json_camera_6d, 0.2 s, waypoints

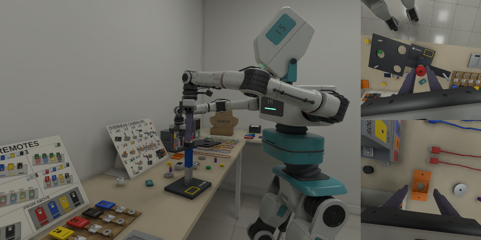R -9 194 1458, 1 99 12, 92 4 -40, 86. L 39 75 946, -3 100 9, -17 9 -98, 35. Base. Camera 429, 0 -99 -12
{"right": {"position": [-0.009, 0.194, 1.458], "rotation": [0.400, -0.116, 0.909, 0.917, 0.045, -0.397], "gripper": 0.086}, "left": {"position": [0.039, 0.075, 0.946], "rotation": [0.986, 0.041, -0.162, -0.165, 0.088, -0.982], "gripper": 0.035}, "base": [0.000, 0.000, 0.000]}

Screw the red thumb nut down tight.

{"right": {"position": [-0.009, 0.194, 1.458], "rotation": [0.400, -0.116, 0.909, 0.917, 0.045, -0.397], "gripper": 0.086}, "left": {"position": [0.039, 0.075, 0.945], "rotation": [0.828, 0.066, -0.556, -0.560, 0.055, -0.827], "gripper": 0.045}, "base": [0.000, 0.000, 0.000]}
